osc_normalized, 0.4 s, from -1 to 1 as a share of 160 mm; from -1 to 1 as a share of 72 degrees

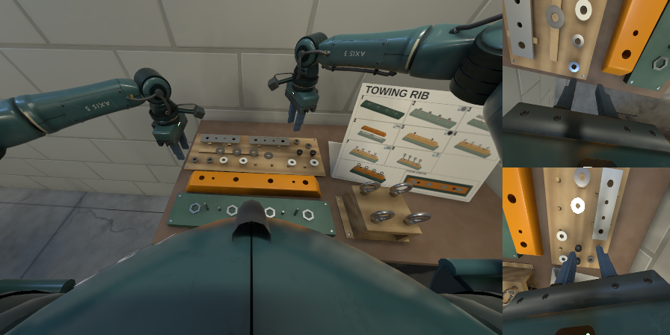R 567 -143 981, -1 0 -100, 96 28 -1, 36. L 479 221 939, 0 0 -100, -100 5 0, 36. Base. Head 0 52. Camera 105 0 1332, 62 0 -79, 0 -100 0

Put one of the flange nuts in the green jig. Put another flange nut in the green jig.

[0.203, -0.219, -0.388, 0.003, 0.003, -0.218, 0.34, 0.145, -0.052, -0.171, 0.000, 0.000, 0.000, 0.34, 0.000, 0.000, 0.000, 0.000, 0.000]
